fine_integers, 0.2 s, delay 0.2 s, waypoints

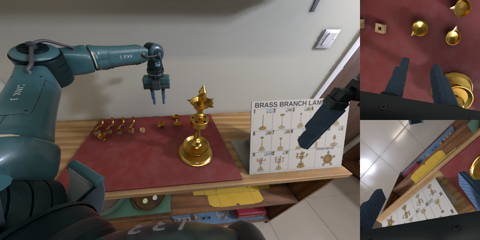R 320 -148 343, 0 0 -100, 0 100 0, 110. L 529 354 208, 3 2 -100, 51 -86 0, 33. Base. Head 26 37. Camera 108 38 486, 72 35 -60, 44 -90 0
31964,-14839,34278,9,-31414,-12,11000,52866,35405,20792,-30180,-8334,-496,3271,0,0,0,4510,6490

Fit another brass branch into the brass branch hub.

31958,-14846,34268,6,-31415,-3,11000,50152,47468,12089,-30095,-8457,-479,3271,16,3,-4,4415,6476
